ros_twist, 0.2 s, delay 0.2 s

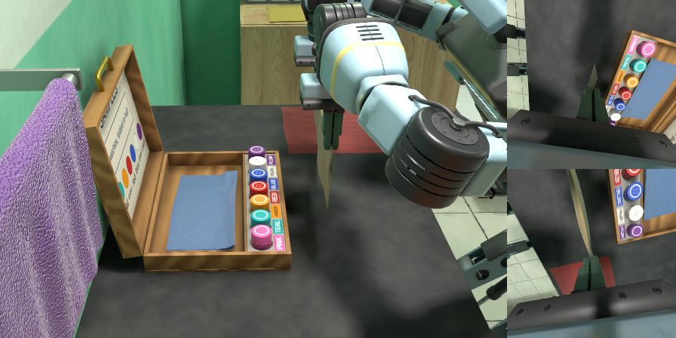R 461 -107 183, 1 0 -100, 100 -1 1, 2. L 465 79 182, 0 0 -100, 100 2 0, 2. Base. Camera 623 975 680, -2 -85 -53, -100 2 0

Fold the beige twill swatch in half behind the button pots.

right_twist: {linear: {x: 0.050, y: 0.024, z: 0.026}, angular: {x: 0.00, y: -0.08, z: 0.00}}
right_gripper: {position: 0.000}
left_twist: {linear: {x: 0.050, y: 0.015, z: 0.027}, angular: {x: 0.00, y: -0.07, z: 0.01}}
left_gripper: {position: 0.006}
cmd_vel: {linear: {x: 0.000, y: 0.000}, angular: {z: 0.00}}
